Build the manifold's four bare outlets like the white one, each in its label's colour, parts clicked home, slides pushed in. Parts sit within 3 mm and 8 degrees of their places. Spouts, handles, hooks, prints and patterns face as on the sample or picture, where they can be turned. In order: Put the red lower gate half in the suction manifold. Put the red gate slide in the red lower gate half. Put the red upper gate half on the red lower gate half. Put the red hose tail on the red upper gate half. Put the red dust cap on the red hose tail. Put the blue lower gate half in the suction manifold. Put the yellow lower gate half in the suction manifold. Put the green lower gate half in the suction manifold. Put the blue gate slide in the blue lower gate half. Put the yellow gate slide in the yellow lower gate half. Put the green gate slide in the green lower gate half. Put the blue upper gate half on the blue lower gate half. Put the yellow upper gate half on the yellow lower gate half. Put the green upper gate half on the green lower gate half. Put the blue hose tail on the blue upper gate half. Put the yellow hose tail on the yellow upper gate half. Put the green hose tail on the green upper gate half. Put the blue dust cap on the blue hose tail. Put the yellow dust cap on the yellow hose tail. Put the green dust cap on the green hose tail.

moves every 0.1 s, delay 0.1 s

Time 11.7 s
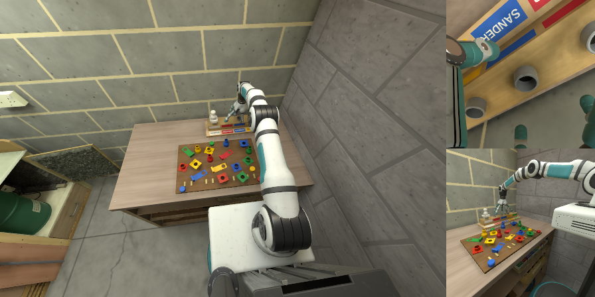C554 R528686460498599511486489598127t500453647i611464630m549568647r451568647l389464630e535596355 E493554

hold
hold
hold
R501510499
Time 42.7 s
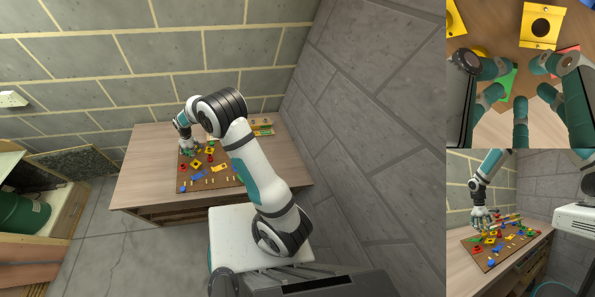C554 R445688380500600501402500481038t500473646i526492646m516522647r484522647l474492647e496558321 E493554

R473513472499483500500
R477513476499486500500
R485512484500490501500
R492509491500494501500
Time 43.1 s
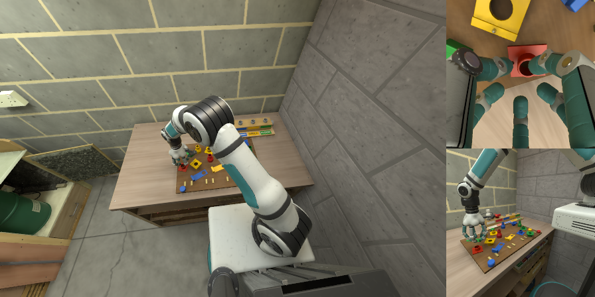C554 R435694370500600500408500460038t500473646i526492646m516522647r484522647l474492647e489561319 E493554

R497504495
R500500498
hold
hold
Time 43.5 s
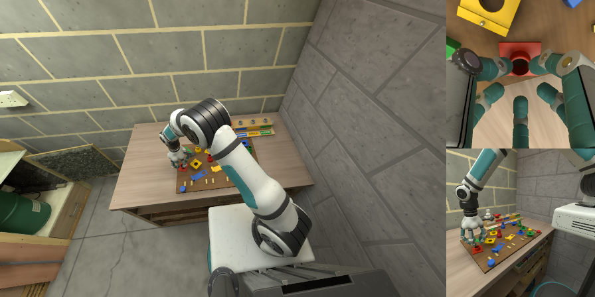C554 R434695369500600500409500458038t500473646i526492646m516522647r484522647l474492647e488562318 E493554

hold
hold
R501512500t500498501i501500500m501501500r499501500l499500500
R501523500
R501524500
